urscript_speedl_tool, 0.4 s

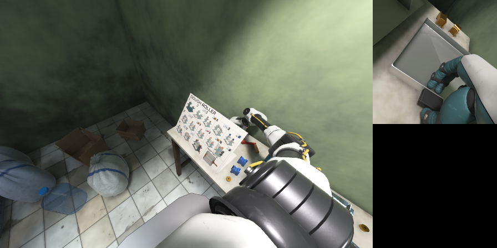R 320 695 587, -5 100 5, -65 -7 75, 31, tips 15 24 124, 24 70 125, 7 70 125, -10 40 60, -22 40 55. Base. Head -34 47. Camera 720, 0 73 68, 100 0 0

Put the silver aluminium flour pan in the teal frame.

speedl(in_tool([-0.001, 0.000, 0.005, 0.03, 0.00, 0.00]), a=5)
rq_move(173)
set_thumb([0.000, 0.000, 0.000])
set_index([0.000, 0.000, 0.000])
set_middle([-0.002, 0.000, 0.000])
set_ring([0.000, 0.000, 0.009])
set_little([0.003, -0.003, 0.007])
set_base([0.000, 0.000, 0.000])
set_head([0.00, 0.00])
